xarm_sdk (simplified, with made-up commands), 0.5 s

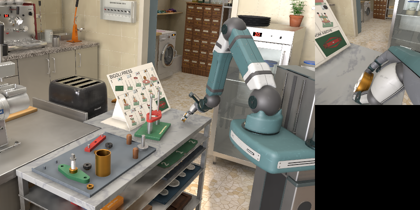R 151 -536 49, 53 -37 -76, -57 -82 0, 27, tips 15 17 124, 16 74 125, 6 45 63. Base. Camera 754 992 670, -26 -91 -33, -96 26 6
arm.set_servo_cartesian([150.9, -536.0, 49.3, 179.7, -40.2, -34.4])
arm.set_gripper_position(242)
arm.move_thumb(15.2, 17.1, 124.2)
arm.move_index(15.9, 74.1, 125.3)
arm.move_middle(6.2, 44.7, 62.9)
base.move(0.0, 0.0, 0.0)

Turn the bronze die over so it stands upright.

arm.set_servo_cartesian([150.6, -534.0, 47.5, 179.9, -63.1, -43.8])
arm.set_gripper_position(106)
arm.move_thumb(16.6, 38.7, 120.3)
arm.move_index(18.0, 52.4, 120.1)
arm.move_middle(6.2, 44.8, 62.8)
